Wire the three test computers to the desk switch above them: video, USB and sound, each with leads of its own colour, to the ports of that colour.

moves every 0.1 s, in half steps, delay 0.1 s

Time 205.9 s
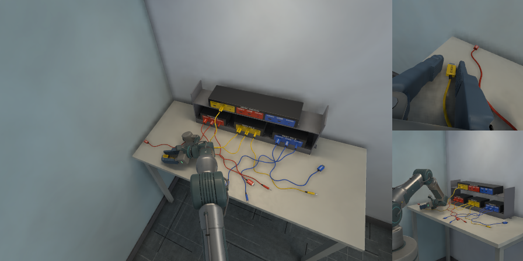C551 R423733407410535526528499596031e483651314

hold
hold
hold
hold
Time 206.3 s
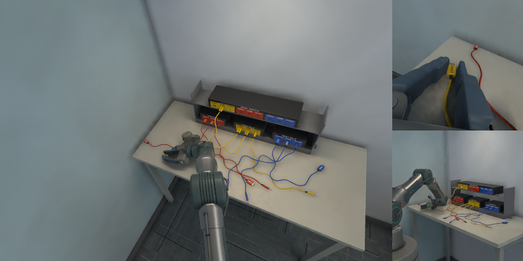C551 R423733407410536526528499596019e483651314

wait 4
R503486495
R507468494499504498500
R515440496496512495500
R525424493492522488500
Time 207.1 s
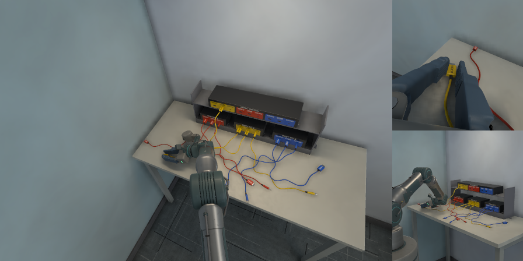C551 R424729407411537528530499595019e483649313

R532424494491528484500
R534436493489532483500
R536448496488534484500
R537450497489536485500
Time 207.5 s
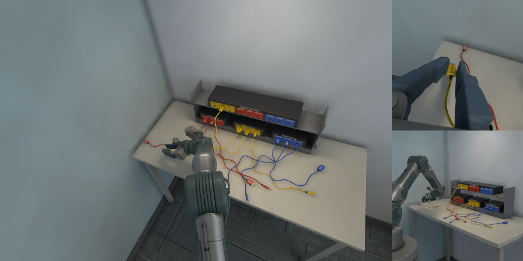C551 R430715406423548542549502587019e483630302

R542452501491536487500
R545456506495538487500
R549460510495538488500
R551462512497540489500
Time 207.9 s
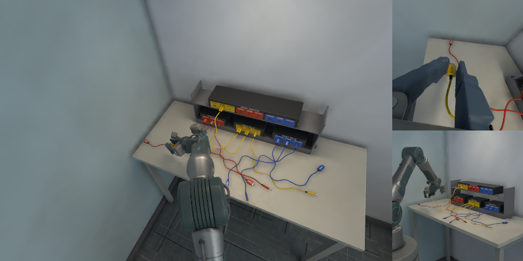C551 R439706407441557558571501571019e482616291

R553462513498540490500
R553464514499540492500
R554466517500540493500
R557468519502540494500
